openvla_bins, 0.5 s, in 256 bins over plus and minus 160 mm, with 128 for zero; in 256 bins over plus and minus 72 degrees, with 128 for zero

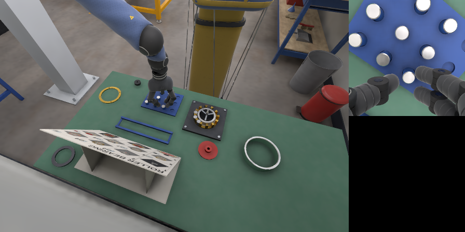R -60 -66 832, 0 56 83, 97 -20 13, 20, tips 0 -22 177, 15 20 178, -15 21 178. Base. Camera 707, 0 -56 -83

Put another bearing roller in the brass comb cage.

127 136 140 128 128 128 33 128 128 128 128 128 128 128 128 128 128 128 128
